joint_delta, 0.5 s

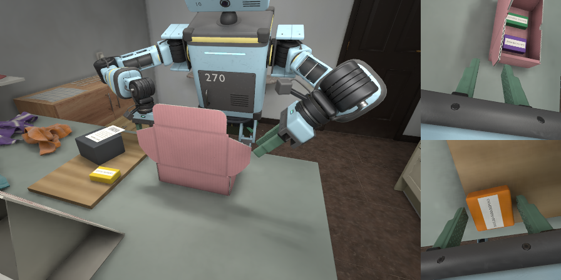R joints 91 56 -82 122 75 -88 65, 404 -246 881, 0 0 -100, 1 -100 0, 73. L joints 95 32 -48 61 100 -94 -65, 620 202 1041, -3 -67 -74, -100 4 1, 34. Torso joints 444. Base. Camera 1070 211 1305, -83 -25 -49, -28 96 -1

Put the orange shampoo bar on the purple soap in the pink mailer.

R500500500500500500501494 B500500500
